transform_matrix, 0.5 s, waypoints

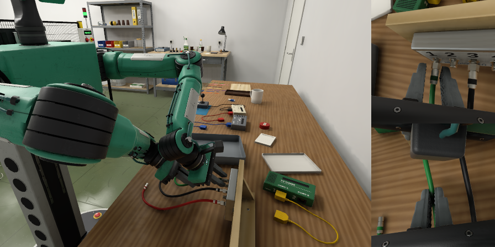R 560 5 51, 78 11 -61, 3 -99 -14, 6. L 653 8 82, 58 39 -71, 0 -88 -48, 20. Base. Camera 694 -525 511, -26 87 -41, 96 29 0
right matrix: 0.619 0.029 0.785 0.560 -0.094 -0.989 0.110 0.005 0.780 -0.142 -0.610 0.051; gripper: 0.006
left matrix: 0.816 0.003 0.578 0.653 -0.276 -0.876 0.394 0.008 0.508 -0.482 -0.714 0.082; gripper: 0.020
base: 0.000 0.000 0.000

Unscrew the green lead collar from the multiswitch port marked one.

right matrix: 0.617 0.029 0.787 0.560 -0.093 -0.990 0.109 0.005 0.782 -0.141 -0.608 0.051; gripper: 0.003
left matrix: 0.815 0.007 0.580 0.656 -0.349 -0.793 0.500 0.004 0.463 -0.610 -0.644 0.082; gripper: 0.008
